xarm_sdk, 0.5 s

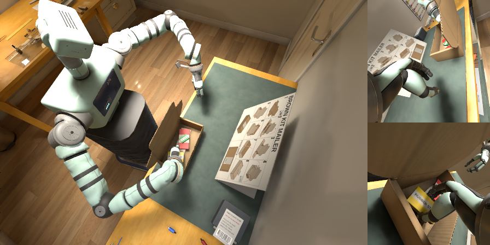R 448 -155 892, -1 0 -100, -21 98 0, 45, tips 13 12 104, 18 69 105, 3 69 105. L 473 180 984, 0 0 -100, -56 83 0, 30, tips 13 -18 105, 18 -61 105, 3 -61 105. Base. Camera 601 -324 1734, -18 38 -91, 96 28 -7
right.set_servo_cartesian([448.0, -155.5, 892.4, 179.7, -0.3, -167.8])
right.set_gripper_position(473)
right.move_thumb(12.5, 11.5, 104.4)
right.move_index(17.9, 68.7, 105.4)
right.move_middle(3.4, 69.2, 105.0)
left.set_servo_cartesian([472.6, 179.9, 984.0, -180.0, 0.0, -146.3])
left.set_gripper_position(316)
left.move_thumb(12.8, -18.0, 104.6)
left.move_index(17.6, -60.6, 105.2)
left.move_middle(3.4, -60.5, 105.2)
base.move(0.0, 0.0, 0.0)

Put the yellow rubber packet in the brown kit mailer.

right.set_servo_cartesian([448.7, -155.2, 879.9, 179.9, -0.2, -167.8])
right.set_gripper_position(491)
right.move_thumb(12.6, 10.1, 104.5)
right.move_index(17.7, 69.8, 105.4)
right.move_middle(3.4, 70.7, 105.0)
left.set_servo_cartesian([472.4, 180.1, 984.2, -179.9, 0.0, -146.3])
left.set_gripper_position(318)
left.move_thumb(12.9, -17.8, 104.7)
left.move_index(17.6, -60.2, 105.6)
left.move_middle(3.5, -60.6, 105.1)
base.move(0.0, -0.1, 0.0)
